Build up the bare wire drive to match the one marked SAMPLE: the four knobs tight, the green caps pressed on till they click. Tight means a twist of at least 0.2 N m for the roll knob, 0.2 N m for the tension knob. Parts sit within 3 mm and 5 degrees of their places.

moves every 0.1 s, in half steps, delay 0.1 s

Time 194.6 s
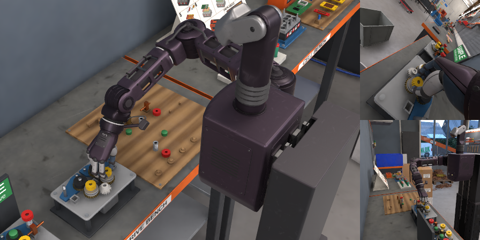C542 R454748474501600500449501414019t513523604i520554605m505555605r491534554l482533548e510683538

R500500497500526500500r500500498
R500500497500544500500r500500498l500500498
R503500497500552500500
R503500497500554500500i496484493r500500498l500500498
R501500499500554500500
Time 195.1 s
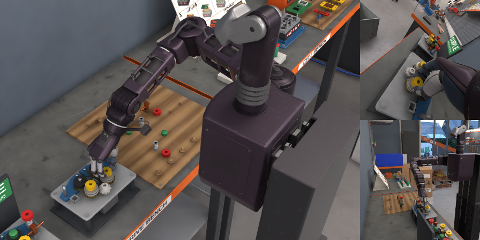C542 R454748474501600500430501428018t510523604i522553605m509556605r492533551l482533546e511682538

R501500499500554500500t510533485m495480491r500501498l500501498
R500500500500554500500
R500500500500556500500t512533484i496485494
R499498499500556500500m503483492r500501499l500501499
R500498497500554500500i495482493m504486493
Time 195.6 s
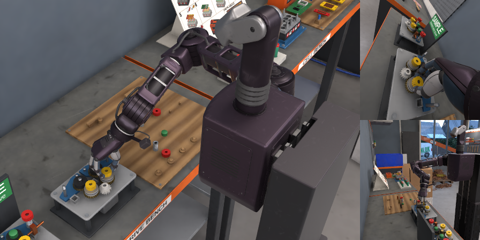C542 R454748474501600500406501466016t510524604i522553605m500552605r492534548l482534543e512691538

R499500496500554500500e474510478
R500500494501554499500e463488474
R500500494501554499500t509532485i495480492m501484492r500501499e455474468
R500500497501550499500e456466470
R499500499500538500500m502482491e464462476
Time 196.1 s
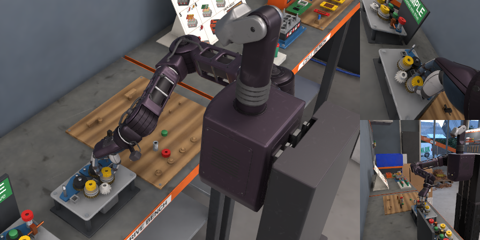C542 R454748474500600499401501511017t511524604i521554605m503555606r492535547l482535543e506692533

R500500500500526500500e471466478
R500500500500520500500e475460482
R501500499501520499500t513532484e473460476
R502500496501520499500e473462473
R502500496501524499500e471454472
